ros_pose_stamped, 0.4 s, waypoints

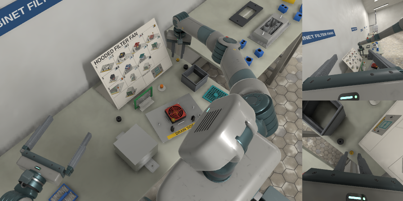R 660 -618 45, 0 0 -100, 85 53 0, 40. L 478 153 478, 37 -93 -7, -93 -36 -9, 128. Camera 16 247 1273, 37 -37 -85, -72 -70 -1
right_pose: {position: {x: 0.6597, y: -0.6175, z: 0.0451}, orientation: {x: -0.486, y: -0.874, z: -0.002, w: 0.002}}
right_gripper: {position: 0.0396}
left_pose: {position: {x: 0.4784, y: 0.1532, z: 0.4784}, orientation: {x: 0.586, y: -0.439, z: 0.581, w: 0.356}}
left_gripper: {position: 0.1280}

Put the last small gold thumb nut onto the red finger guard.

right_pose: {position: {x: 0.6566, y: -0.6201, z: 0.0136}, orientation: {x: -0.487, y: -0.874, z: 0.001, w: 0.001}}
left_pose: {position: {x: 0.4784, y: 0.1531, z: 0.4784}, orientation: {x: 0.586, y: -0.439, z: 0.582, w: 0.355}}
